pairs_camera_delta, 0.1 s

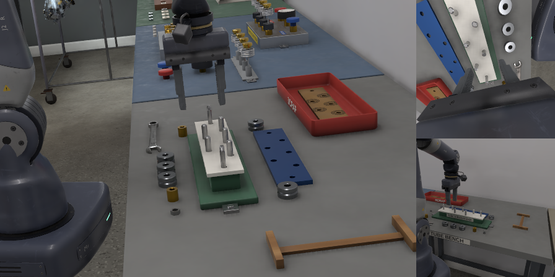R -11 -69 1214, 10 94 34, -99 13 -5, 58. Base. Camera 454, -9 -94 -34

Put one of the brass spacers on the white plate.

position x=-20 y=-15 z=+53 rotation rx=+0.2 ry=-0.1 rz=+0.1 grip=-27
